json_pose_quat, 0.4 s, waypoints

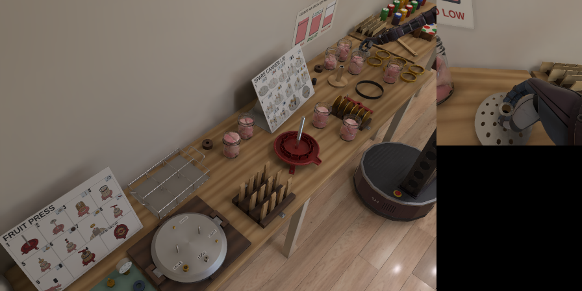R 592 -150 21, 21 46 -86, 91 -42 0, 22, tips 13 21 104, 20 56 105, 5 56 105, -8 33 54, -17 33 48. Base. Camera -364 1851 1331, 52 -44 -74, -64 -76 0
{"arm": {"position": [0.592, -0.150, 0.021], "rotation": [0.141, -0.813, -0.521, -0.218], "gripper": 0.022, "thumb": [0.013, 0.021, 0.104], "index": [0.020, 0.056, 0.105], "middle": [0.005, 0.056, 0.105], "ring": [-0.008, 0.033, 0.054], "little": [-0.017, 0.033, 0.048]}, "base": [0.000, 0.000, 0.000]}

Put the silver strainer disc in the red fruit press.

{"arm": {"position": [0.592, -0.151, 0.050], "gripper": 0.006, "thumb": [0.014, 0.040, 0.099], "index": [0.019, 0.047, 0.103], "middle": [0.005, 0.048, 0.102], "ring": [-0.008, 0.033, 0.051], "little": [-0.017, 0.033, 0.046]}}
